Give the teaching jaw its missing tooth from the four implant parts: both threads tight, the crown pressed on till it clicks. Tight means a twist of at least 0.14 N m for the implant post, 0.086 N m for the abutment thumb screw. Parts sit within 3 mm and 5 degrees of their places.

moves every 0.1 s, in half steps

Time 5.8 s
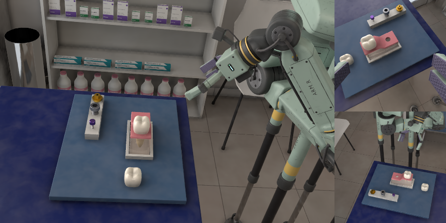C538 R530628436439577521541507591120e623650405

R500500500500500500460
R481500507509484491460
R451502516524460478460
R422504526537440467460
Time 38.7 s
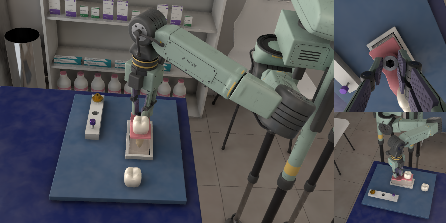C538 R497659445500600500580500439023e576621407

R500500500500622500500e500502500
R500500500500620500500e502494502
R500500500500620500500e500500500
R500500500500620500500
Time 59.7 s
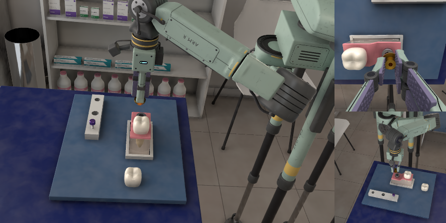C538 R497646446500600500497500600015e575613411

R509514493500502500500
hold
hold
R498510502
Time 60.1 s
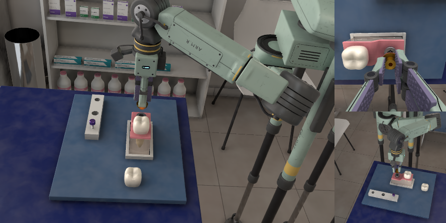C538 R498648445500600500498500600015e577614410

R498520502
R500526500
R500526500
R500522500
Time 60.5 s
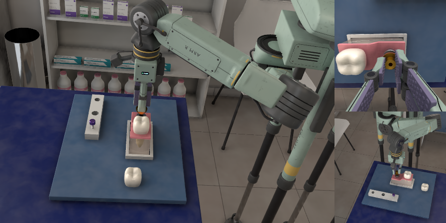C538 R498653445500600500498500600015e577616409

R500520500
R500516500
R500516500
R500518498
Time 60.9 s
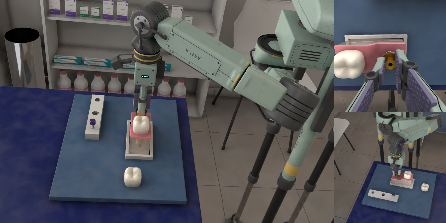C538 R498655445499600500498500600015e577617408

hold
hold
R500512500
R500506500
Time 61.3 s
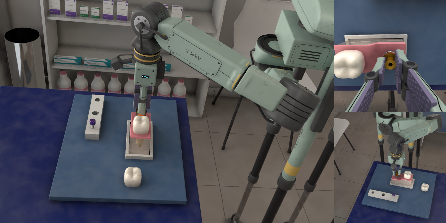C538 R498655445499600500498500600015e577617408

R498506500500512498500
R500506500500526498500
R500506500500532498500
R500506500500532500500
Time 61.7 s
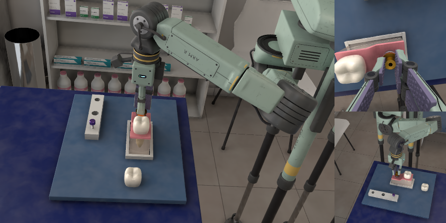C538 R498655445500600500515500599015e576618408

R500506500500532500500
R500506500500532500500
R500506500500532498500
R498506500500532498500e500496502
